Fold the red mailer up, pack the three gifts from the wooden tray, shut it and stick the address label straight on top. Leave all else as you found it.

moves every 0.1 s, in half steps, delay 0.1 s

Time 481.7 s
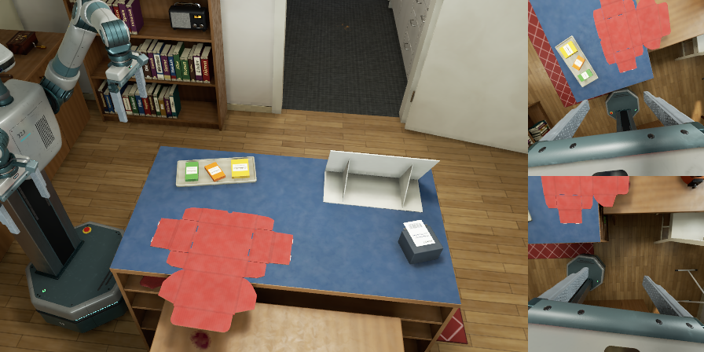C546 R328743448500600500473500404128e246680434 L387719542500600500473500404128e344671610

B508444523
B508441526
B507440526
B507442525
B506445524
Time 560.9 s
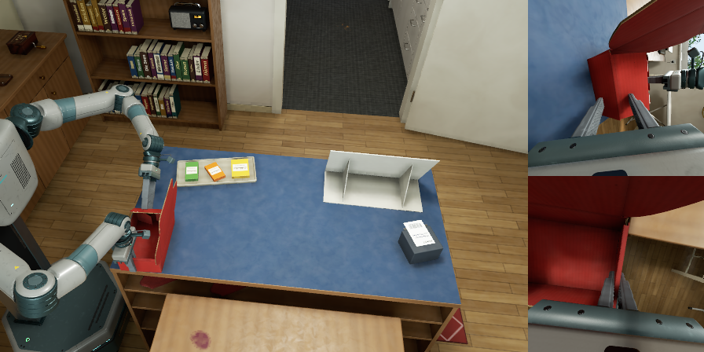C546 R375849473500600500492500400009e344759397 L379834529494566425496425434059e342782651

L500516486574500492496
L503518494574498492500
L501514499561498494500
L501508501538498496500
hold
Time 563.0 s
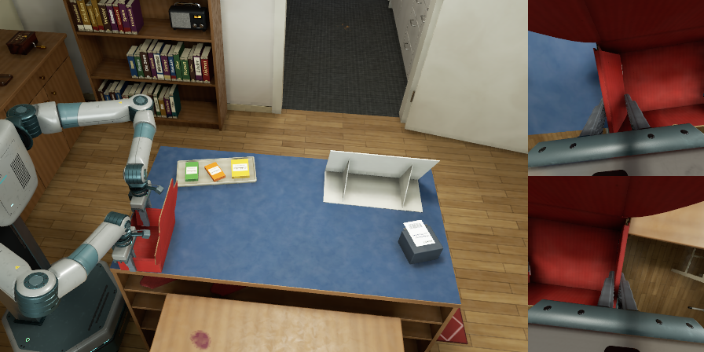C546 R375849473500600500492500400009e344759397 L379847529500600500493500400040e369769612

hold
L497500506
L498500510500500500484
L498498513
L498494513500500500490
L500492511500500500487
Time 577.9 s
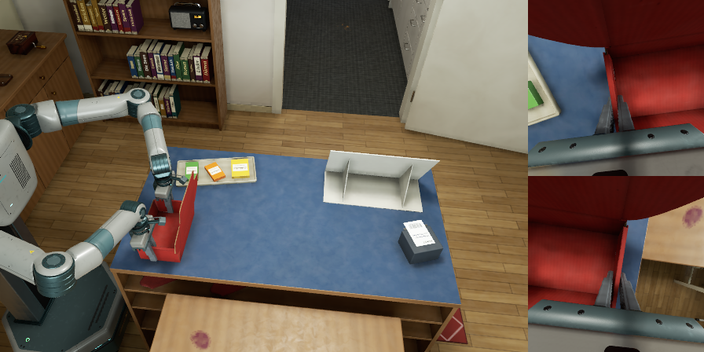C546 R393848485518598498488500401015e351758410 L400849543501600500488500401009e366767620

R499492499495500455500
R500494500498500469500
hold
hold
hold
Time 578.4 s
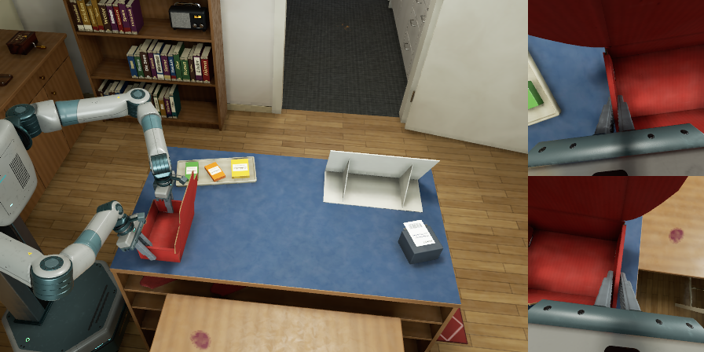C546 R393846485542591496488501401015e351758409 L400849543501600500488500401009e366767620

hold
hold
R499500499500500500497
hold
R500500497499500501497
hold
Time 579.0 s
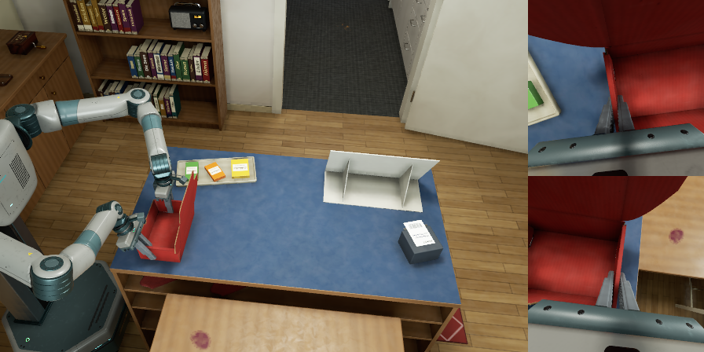C546 R393846485542591496488501401010e351758409 L400849543501600500488500401009e366767620

R500500497499500501497
hold
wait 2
L499508499
L499498499500500500507
L499496499
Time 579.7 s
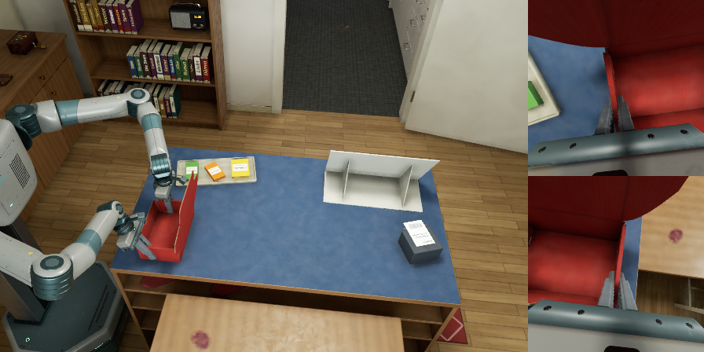C546 R393846485542591495488500401009e351758409 L400849543501600500489500401009e366767620

hold
R497500500
hold
L497496497
L497494494500500500516
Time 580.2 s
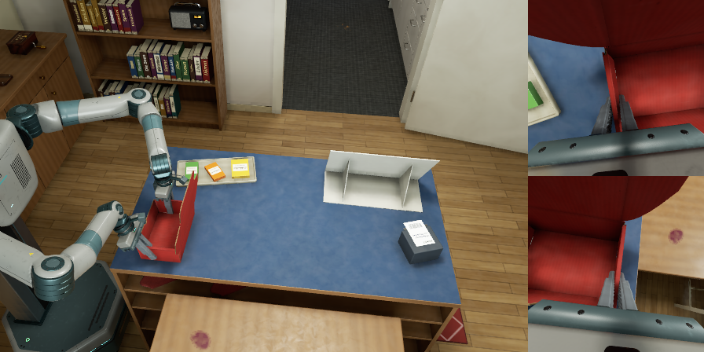C546 R393846485542591495488500401009e351758409 L400848543501600500488500401016e366767620

L497492489
L496492487500500500518
L497494486
L496494487500500500515
L497496491
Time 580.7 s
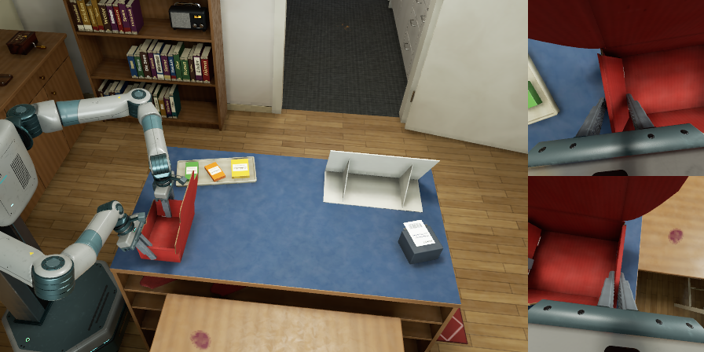C546 R393847485542591495488500401009e351758409 L400847541500600500489500401049e367766619

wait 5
L499500501
hold
hold
hold
L496496490500500500524
L495488480500500500536
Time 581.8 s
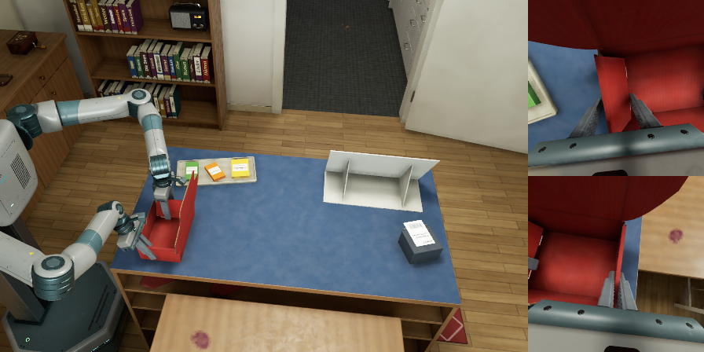C546 R393847485542591495488500401009e351758409 L400847540500600500489500401064e367766618

L495470474
L496450476
L500424480
L504404482499500501500
L515396469487500501500
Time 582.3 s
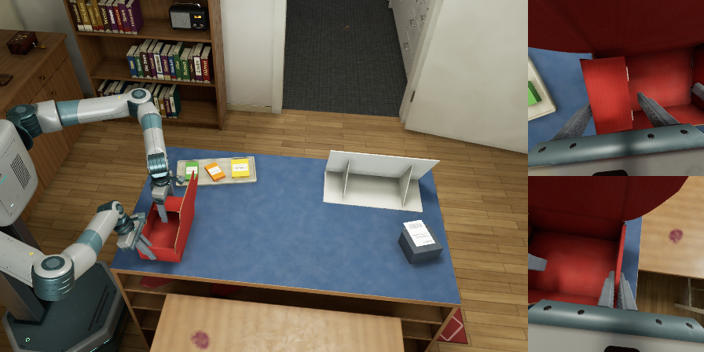C546 R393847485542591495488500401009e351758409 L399840536500600500489500401100e369763615

L523402452475500503495
L525426425460500505500
L524452404450500506461
L518476390445500506500
L516490384443500505460
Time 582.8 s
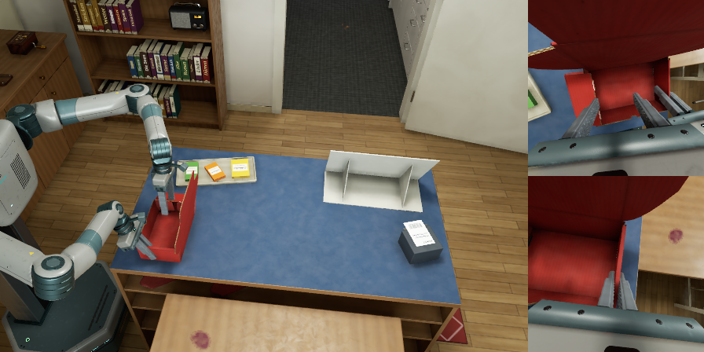C546 R393847485542591495488500401009e351758409 L404821522497597476489476404056e369761614

L513500381443500505462e502568482
L508506380449500505474
L504516381463500502500
L500528385
L497532400
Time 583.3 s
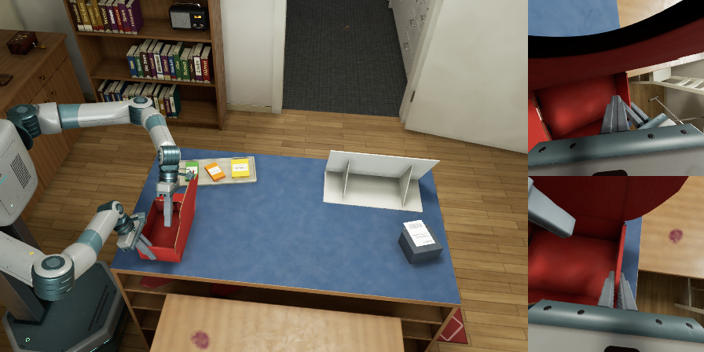C546 R393847485542591495488500401009e351758409 L407822499493584446490445417000e370771610

L495530418
L496520450
hold
L497502494
hold
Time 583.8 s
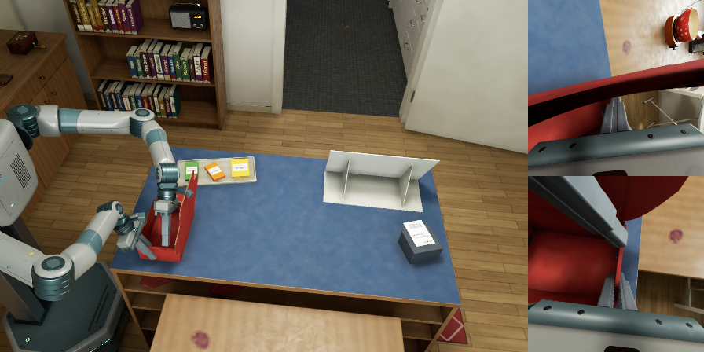C546 R393847485542591495488500401009e351758409 L406827484493582443490443419000e372776598

hold
hold
L499508501
L499518501
L499526501
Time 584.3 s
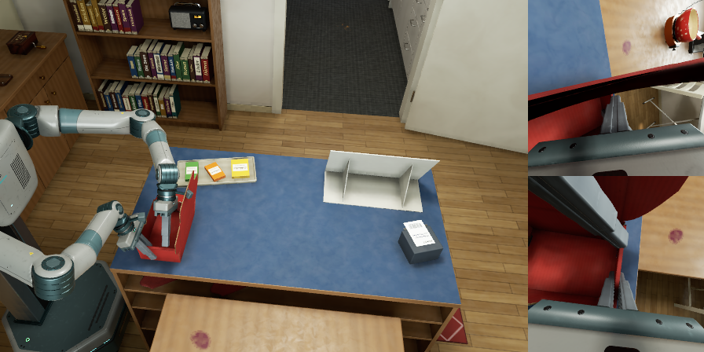C546 R393847485542591495488500401009e351758409 L406828484493582443490443419000e372776598

L497524500
L497522497
L497518497
L497520497
L497522497
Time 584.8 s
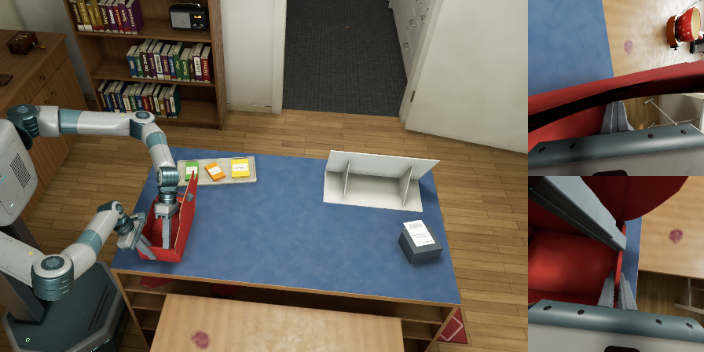C546 R393847485542591495488500401009e351758409 L406832484493581442490442419000e372778598

L497524497
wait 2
R497502500
R497506500
R497510500
R497512500
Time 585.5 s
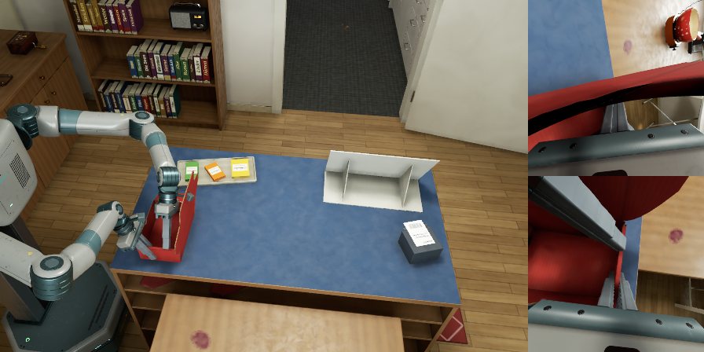C546 R393847485542591495488500401009e351758409 L406832483493581442490441420000e371779598

R497516500
R497518500
hold
R497518500
hold
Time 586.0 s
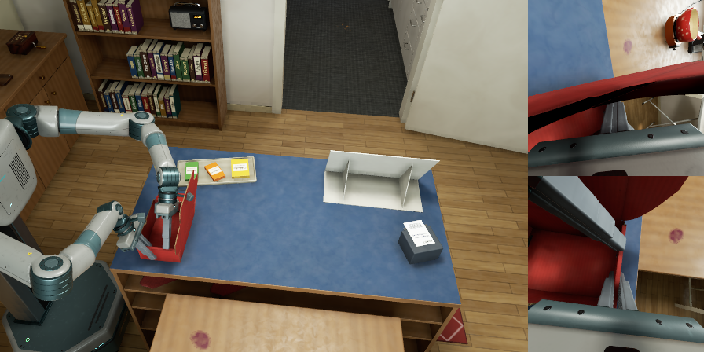C546 R393847485542591495488500401009e351759409 L406832484493581442490441420000e371779598

hold
hold
hold
hold
hold
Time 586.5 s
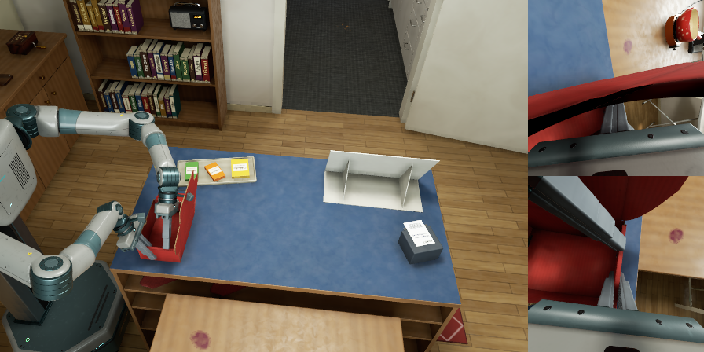C546 R393847485542591495488500401009e351759409 L406832484493581442490441420000e371779598

hold
R499512499
R499508499500500500504
R497506497
hold
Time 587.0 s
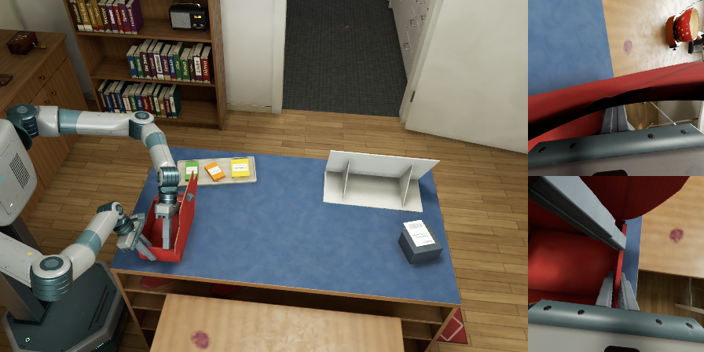C546 R393848485542591495488500401013e351759409 L406832483493581442490441420000e371779598

hold
hold
hold
L497508500
R500498500 L497498500
L497490500
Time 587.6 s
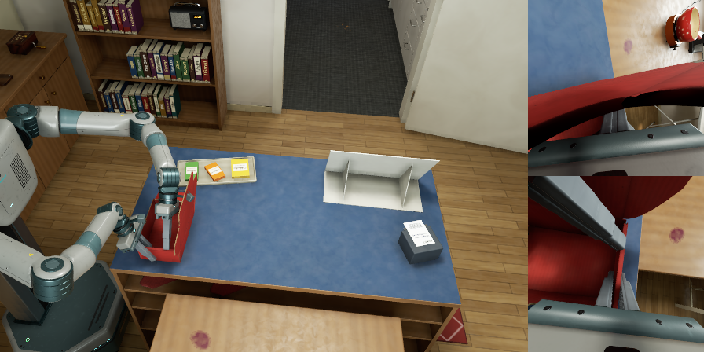C546 R393848485542591495488500401013e350759409 L406832483493581442490442419000e371779598

R499498501 L497482500
hold
L496486501
hold
R499500501499500499497
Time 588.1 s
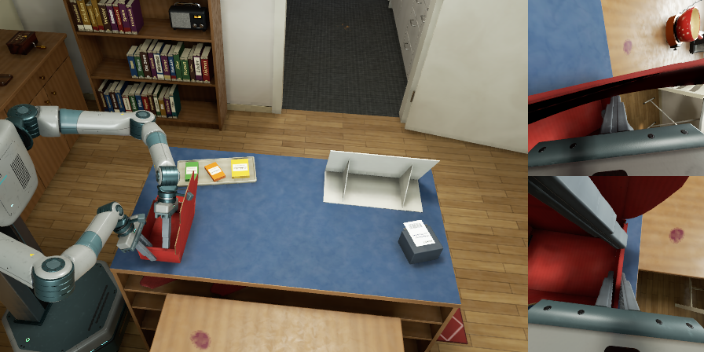C546 R393847485542591495488500401013e351759409 L406830483493582443490443419000e372777598

R500500500500500500505 L499500501
R499500499500500500509
hold
R497498500
hold
hold
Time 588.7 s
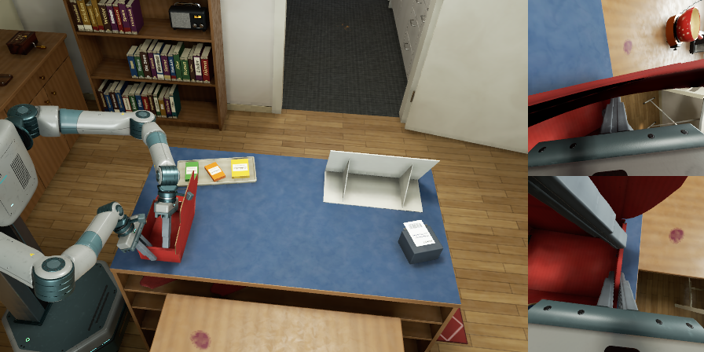C546 R393848485542591495488500401010e351759409 L406830484493582443490443419000e372777598

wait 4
R499500501
hold
hold
L497506500
L497514500
L497518500
L499516499
L499516499
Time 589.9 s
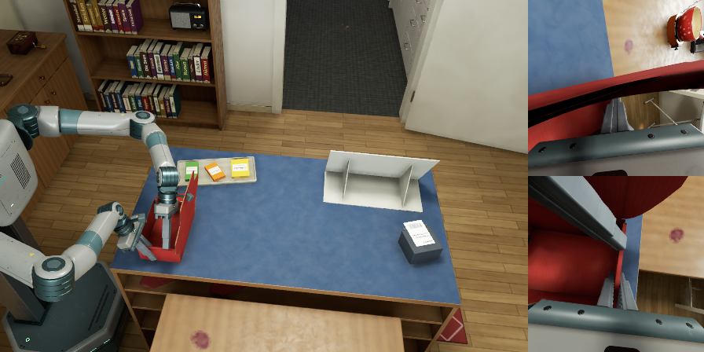C546 R393848485542591495488500401010e351759409 L406832484493582443490442419000e372779598

L499518499
L499522499
R499500501 L499524496
hold
hold
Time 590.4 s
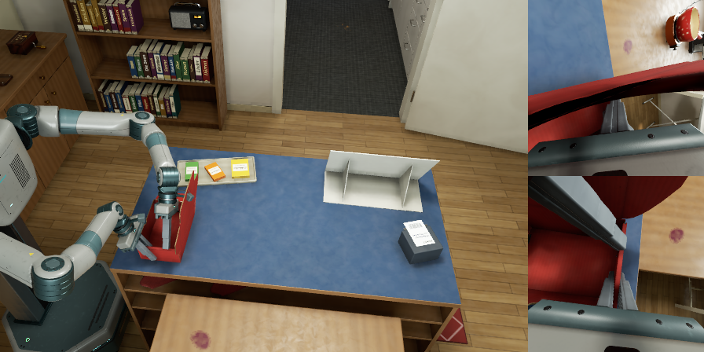C546 R393848485542591495488500401010e351759409 L406832483493581442490441420000e371779598

hold
L499516499
L499510501
R499500501497500500500 L499504501
R499500499494500500500 L499500501
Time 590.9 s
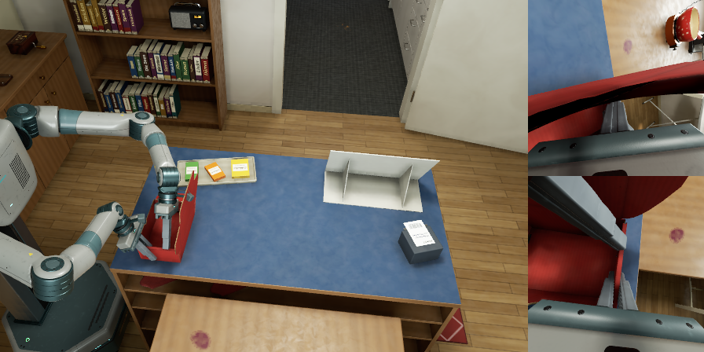C546 R393848485542591495488500401010e351759409 L406832483493581442490442419000e371779598

R497500497493500501500 L499498501
R497500497493500501500
R497502497 L499498499
hold
R497504497497500500500 L497504497
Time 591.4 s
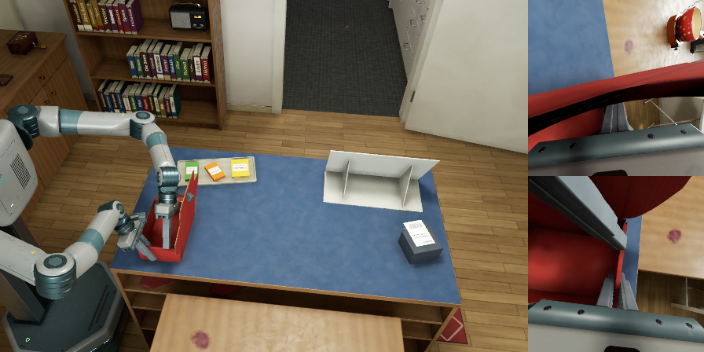C546 R393848485542591492488497401011e351759411 L406832484493582443490442419000e372779598

L497510497
R499506499 L497514497
L497518497
L497520497
R499508499 L497524497
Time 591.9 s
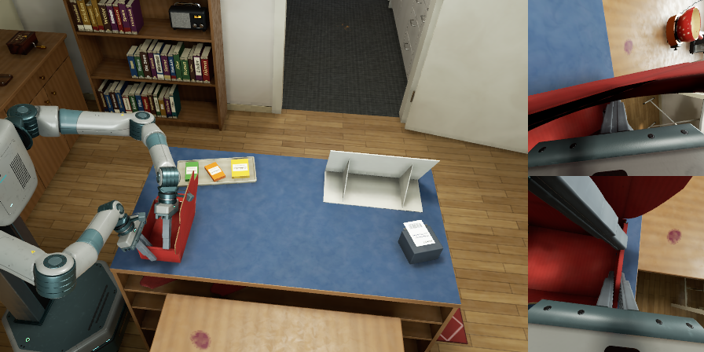C546 R393848485542590492489497401011e352759411 L406832484493581442490442419000e372779598

hold
hold
hold
hold
hold
